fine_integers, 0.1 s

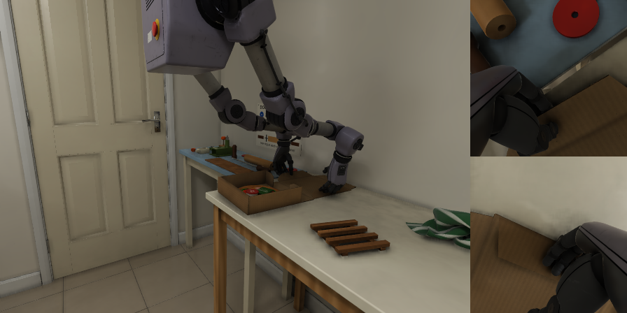R 591 -27 48, 17 85 -50, -12 -49 -86, 55, tips 15 10 124, 24 82 125, 5 77 125, -14 84 122, -36 85 110. L 571 177 25, 5 -64 -76, 6 -76 65, 0, tips 16 -46 121, 21 -58 124, 5 -58 125, -12 -61 122, -32 -68 109. Base. Camera -250 -736 370, 48 85 -22, 87 -49 2
59070,-2701,4806,-20858,2309,-1090,5500,1499,953,12405,2366,8181,12517,500,7726,12526,-1407,8372,12167,-3604,8511,10965,57130,17668,2481,24364,968,350,0,1621,-4600,12053,2139,-5754,12421,500,-5829,12454,-1204,-6130,12165,-3240,-6767,10905,0,0,0

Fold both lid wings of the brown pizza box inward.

58805,-2170,3793,-20564,2148,-1213,7355,1509,942,12404,2465,9162,12495,500,10501,12426,-1507,8972,12167,-3583,8510,10967,57155,17624,2652,24383,1002,348,0,2095,-7256,10497,1940,-3660,11422,500,-4660,11927,-1227,-5790,11973,-3740,-6620,10904,10,2,1
